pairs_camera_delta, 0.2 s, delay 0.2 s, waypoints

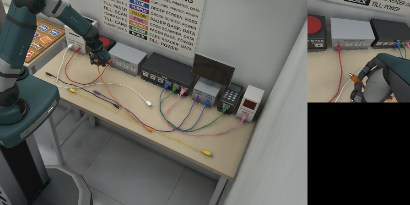R -282 -182 1566, -49 55 67, 83 8 55, 0, tips 18 37 105, 19 57 108, 6 45 63. Base. Camera 2039, 6 -67 -74

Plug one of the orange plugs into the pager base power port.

position x=-47 y=-23 z=+40 rotation rx=-6.5 ry=+5.5 rz=+20.5 thumb thumb_x=+3 thumb_y=+17 thumb_z=-11 index index_x=+4 index_y=-18 index_z=-13 middle middle_x=+0 middle_y=-1 middle_z=-1 | base forward=+0 left=+0 turn_left=+0.0
